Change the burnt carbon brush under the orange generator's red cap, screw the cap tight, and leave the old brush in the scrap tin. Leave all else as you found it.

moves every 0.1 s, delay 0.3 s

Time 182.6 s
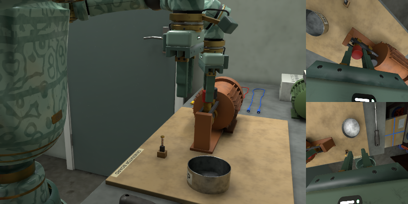C517 R517545401500600500463500407026e476489342 L540560450501600500480500598029e503488509

L499503501500442501500e497484492
L499503501500444501500
L498502501501447500500
L499499500501458500500e496484489
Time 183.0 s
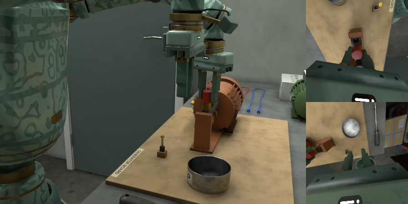C517 R517545401500600500463500407026e476489342 L540560450500600500414500551029e502482506

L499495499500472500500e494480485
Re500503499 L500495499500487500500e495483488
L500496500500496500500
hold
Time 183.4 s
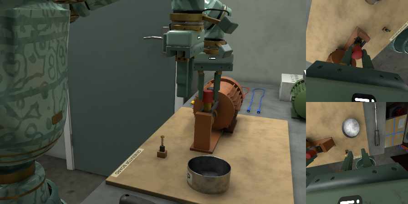C517 R517545401500600500463500407026e476489342 L540560450500600500400500493029e500475501

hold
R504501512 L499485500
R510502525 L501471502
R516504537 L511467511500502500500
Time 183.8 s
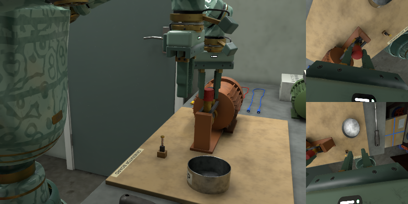C517 R517545401500600500463500407026e476490342 L540559450500600500401500489029e499473500

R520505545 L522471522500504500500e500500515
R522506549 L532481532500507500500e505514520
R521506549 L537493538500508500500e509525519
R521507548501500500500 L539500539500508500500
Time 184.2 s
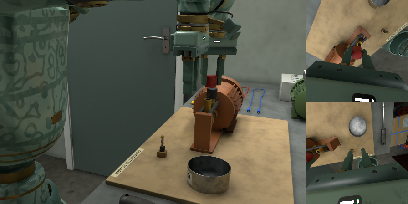C517 R523546415500600499463499407026e483490355 L545547454500600500400500492030e498469504

R521506549 L538500538500507499500e509529507
R520507548 L530500531500505499500e506522502
R519508544 L521501523500504499500
R512511529 L510500511
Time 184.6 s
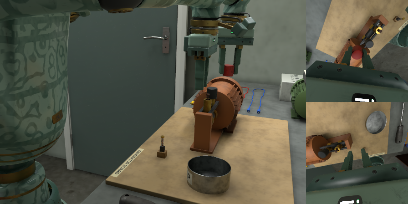C517 R533549435499600500463500407026e487492379 L560545470500600500400500503029e501480510

R506512514
R502508504 L500499499501500500500
hold
R500500500
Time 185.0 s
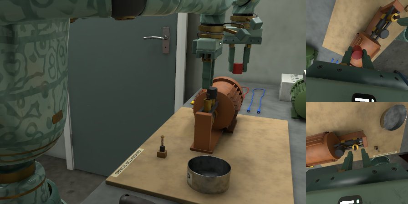C517 R538553448500600500463500407026e486496398 L566545476500600500400500507029e502484509

hold
R500501500
R501507500
R501514499
R501514499
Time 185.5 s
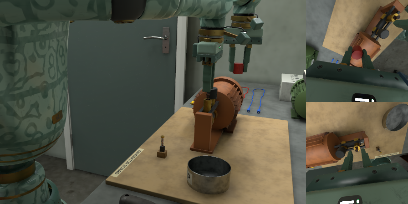C517 R539554448500600500463500407026e486497398 L566545476500600500400500507029e502484509

R500510500
hold
hold
hold
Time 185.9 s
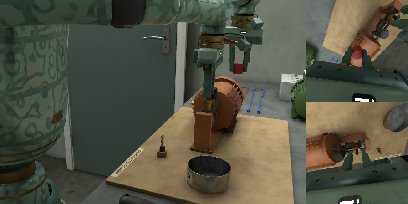C517 R539559448500600500463500407026e486500399 L566545476500600500400500507029e502484509

R500500499500500500474
hold
hold
hold
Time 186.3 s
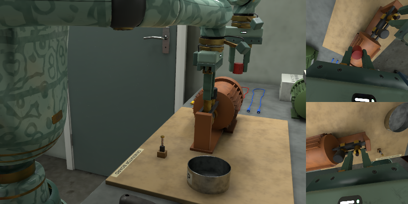C517 R539560448500600500463500407015e486500399 L566545476500600500400500507029e502484509

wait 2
R499486500
R499472500
R499458500
R498454497
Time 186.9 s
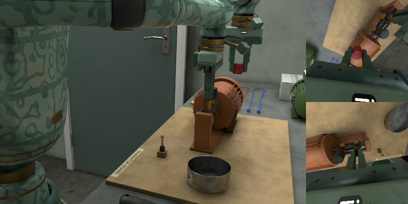C517 R539558448500600500463500407009e486499399 L566545476500600500400500507029e502484509

R497465483
R496485468
R495507458e506503450
R494523456e504515449
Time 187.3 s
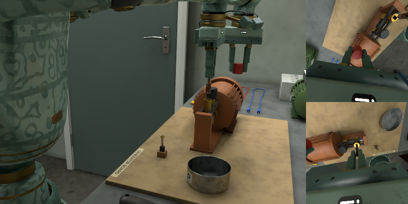C517 R539542446501600500463500407009e486489396 L566545476500600500400500507029e502484508

R494531457 L499499500
R494531457
R494532456
R494531457
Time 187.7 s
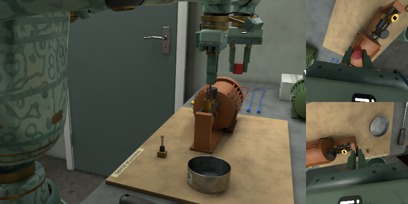C517 R537549428500600500463500407009e487493375 L566545476500600500400500507029e502484509

R495531457
R495529460
R495523468
R496516478
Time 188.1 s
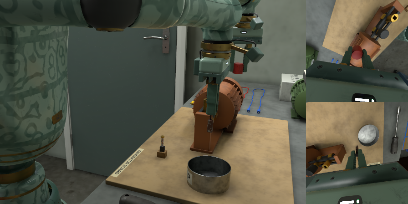C517 R534562410500600501463500407009e484500358 L566545476500600500400500507029e502484509

R498507489499501499500
R499502496
R500499500
hold
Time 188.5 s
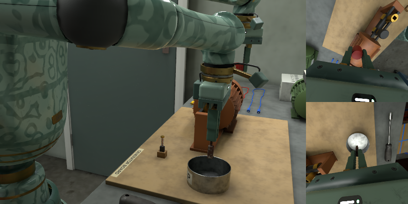C517 R533570400500600500462500407009e481503350 L566545476500600500400500507029e502484509

R500501501
R499511501
R498522501
R499528501
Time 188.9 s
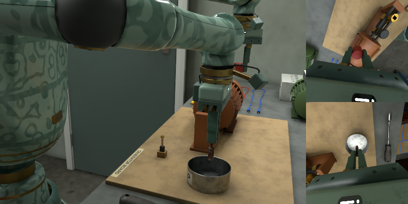C517 R533570399500600500462500408009e481503350 L566545476500600500400500507029e502484509

R500527500
R500520500
R499511500500500500517
hold
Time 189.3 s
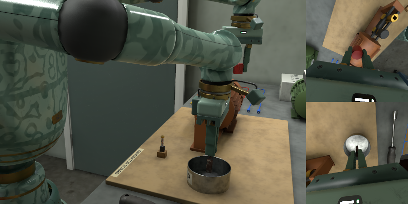C517 R533581400500600500462500408009e481509352 L566545476500600500400500507029e502484509

hold
hold
hold
hold
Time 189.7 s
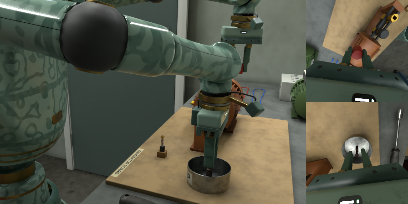C517 R533583400500600500462500408026e481511352 L566545476500600500400500507029e502484509

hold
hold
hold
R499499500
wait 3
R499488501e499498497
R497477504e499491496
R487476515
R477481527500500500503
R470487535
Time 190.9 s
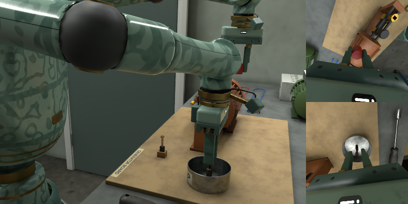C517 R532579400500600500462500408026e481509351 L566545476500600500400500507029e502484509

R468490538
R468492539
R468493539
R470500536
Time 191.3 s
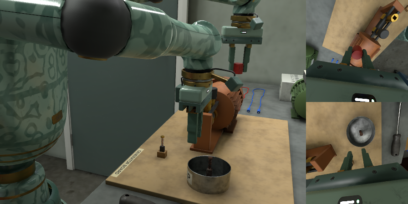C517 R521573413500600500462500408029e482506354 L566545476500600500400500507029e502484509

R474508531501499500500
R484514519
R493516508
R498512501
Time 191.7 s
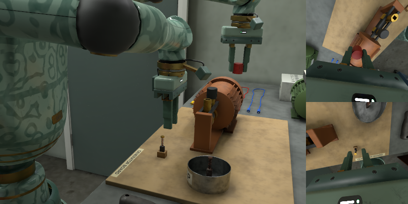C517 R509573428501600500462500407029e485508361 L566545476500600500400500507029e502484509

hold
hold
hold
R498508501
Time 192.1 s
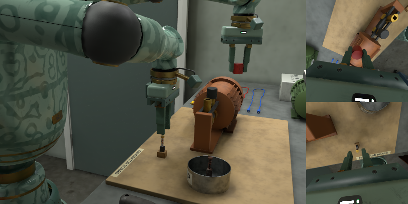C517 R508578430500600500463500407029e485511363 L566545476500600500400500507029e502484509

R497516501e498515502
R498516501e498514503
R499510500
R500505500
hold
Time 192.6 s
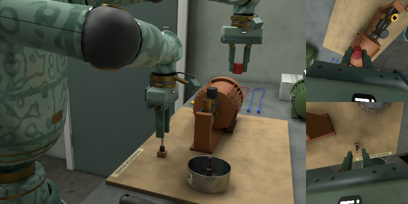C517 R507582431500600500463500407029e484515363 L566545476500600500400500507029e502484509

hold
R499499500500500500471
hold
hold
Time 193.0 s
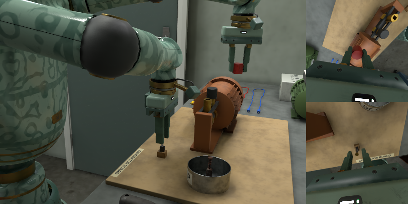C517 R507584431500600500463500407029e484515363 L566545476500600500400500507029e502484509

hold
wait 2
R499488500
R500475500
R502462501
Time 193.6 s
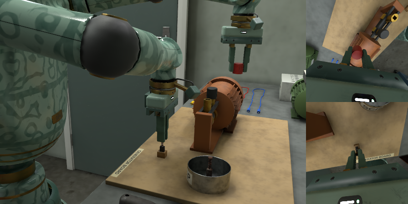C517 R507584431500600500463500407009e484515363 L566545476500600500400500507029e502484509

R504455503
R513455508
R523460513
R530464518
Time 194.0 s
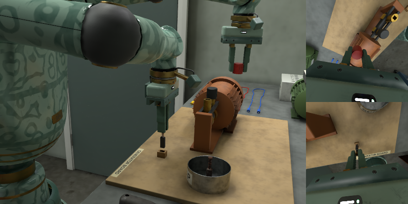C517 R508573431501600500463501407009e485506363 L566545476500600500400500507029e502484509

R533468519
R534470519500500500500
R535470519
R534470519
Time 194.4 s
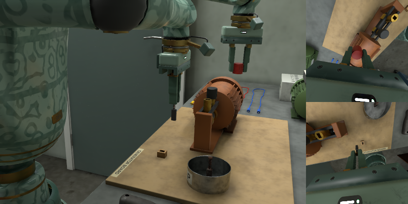C517 R518556437500600500463500407009e487496373 L566545476500600500400500507029e502484509

R532473518
R525479514
R517486510
R509493505
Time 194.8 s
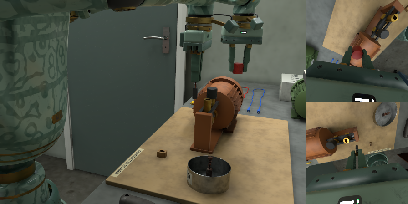C517 R533544444499600500462500407009e486489391 L566545476500600500400500507029e502484509

hold
hold
hold
R499510499
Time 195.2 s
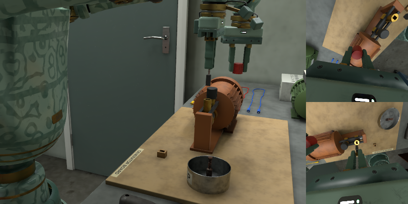C517 R539539448500600500462500407009e485487400 L566545476500600500400500507029e502484509

R499520499
R500523499
R500518500
R499513500
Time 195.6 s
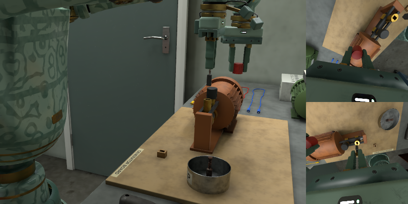C517 R539541448500600500463500407009e485490399 L566545476500600500400500507029e502484509

R499508500
R499507500
R500506500
R500504500
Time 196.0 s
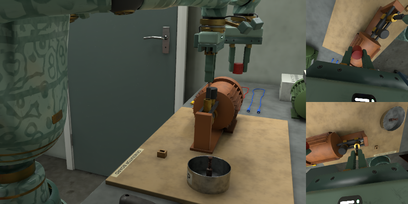C517 R539549448500600500462500407009e486493399 L566545476500600500400500507029e502484509

hold
hold
R499499500
R499500500
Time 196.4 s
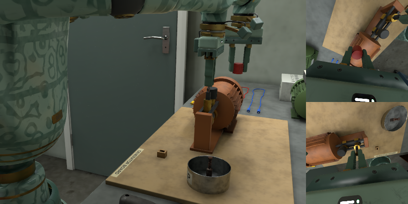C517 R539551448500600500463500407009e486494399 L566545476500600500400500507029e502484509

R499507500
R499515500
R500518500
R500518500e501514500
R499512500e501512499
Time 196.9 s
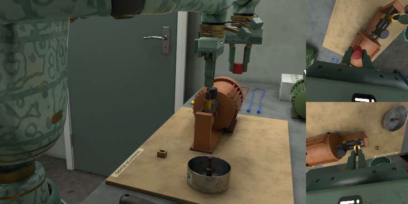C517 R539553448500600500463500407009e486496399 L566545476500600500400500507029e502484509

R499508500500500500517
hold
hold
hold
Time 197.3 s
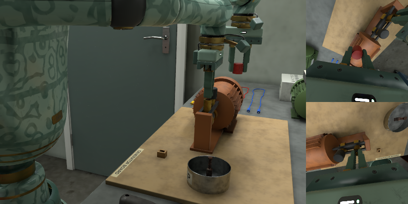C517 R539559448500600500463500407009e486500399 L566545476500600500400500507029e502484509

hold
hold
hold
hold
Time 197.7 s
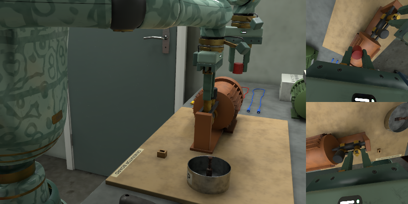C517 R539560448500600500463500407026e486501399 L566545476500600500400500507029e502484509

hold
hold
hold
hold
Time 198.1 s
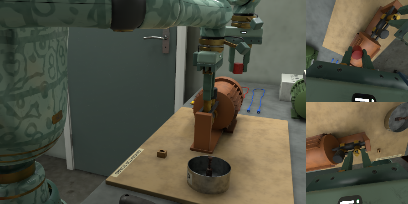C517 R539560448500600500463500407026e486501399 L566545476500600500400500507029e502484509

R499485499
R498472496 L498500499
R491470481 L492500493500499500500
R483477464 L484500485500497500500
R478484452 L476500476500495500500
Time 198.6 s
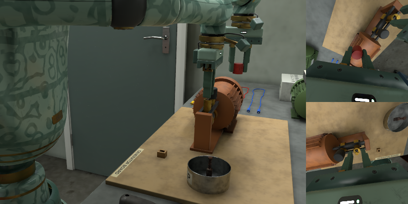C517 R539554447500600500463500407026e486497397 L566545476500600500400500507029e502484509

R475490448 L470501470500494500500
R474494448 L467502468500494500500
R475494447 L466502467500494500500
R475494447 L467502467500494501500
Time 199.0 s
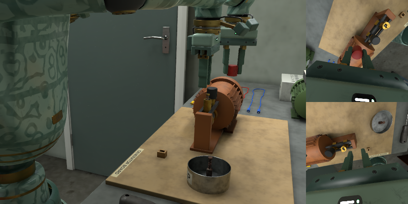C517 R531548430501600500463501407026e487492372 L557546467500600500400500501029e501479510

R476495449e479499448 L469502470500495501500
R480496459e482501461 L476501478500496500500
R485497471 L484500486500497500500
R493498486499500500500 L493500494
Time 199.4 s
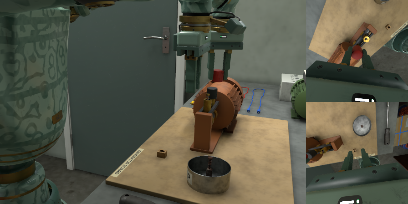C517 R521545409500600501463501407026e480490349 L544547453500600501400500492029e499472505

L498500499
hold
hold
L499509500
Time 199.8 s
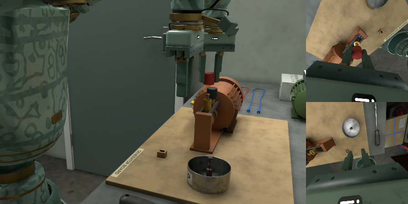C517 R517545401500600500463500407026e476490341 L540548449500600501401500490029e497467501

L499519500e503507496
L499523500e504509495
L500520500e504510498
L499515500e503508500
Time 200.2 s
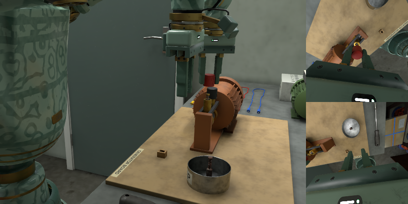C517 R517545401500600500462500407026e476490342 L540551449500600501401500490029e498469500

L499511500e502506500
L499508500e501503498
R499500500 L500507500
hold
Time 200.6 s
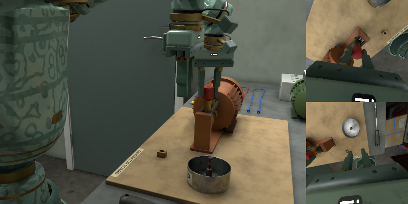C517 R517544401500600500463500407026e476490342 L540558449500600500401500490029e499472499

L499501500499499500500
hold
hold
L499501500500513500500
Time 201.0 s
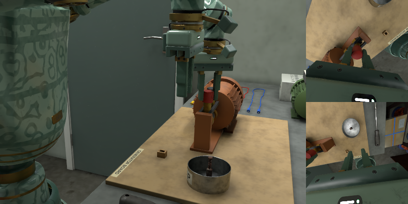C517 R517545401500600500463500407026e476490342 L540560449500600500401500490029e499473499

L499501499500528500500e506514511
L499501499499541500500
L499500499499550500500
L499500499499554500500
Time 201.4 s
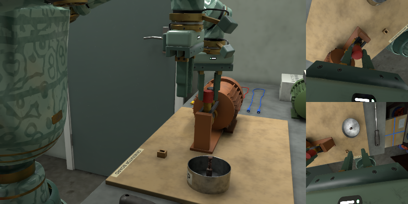C517 R517545401500600500463500407026e476490342 L540560450500600501400500507029e500475501

L499500499499555500500
L499500499499555501500
L499500499499556501500
L499500499499555500500
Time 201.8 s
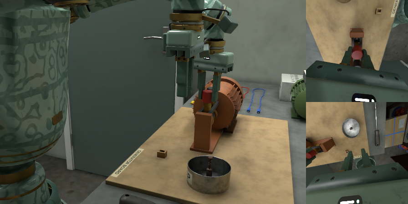C517 R517545401500600500463500407026e476490341 L540560450501600501431500573029e502482506

L499500499499556500500
L499500499499556501500e501513505
L499499499499555501500
L499499499499555501500
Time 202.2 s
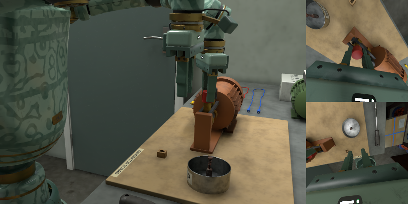C517 R517545401500600500463500407026e476490341 L540560450501600501504499600029e503489509

L499499499499555501500
L499499499499554501500
L499499499499555501500
L499499499499555501500
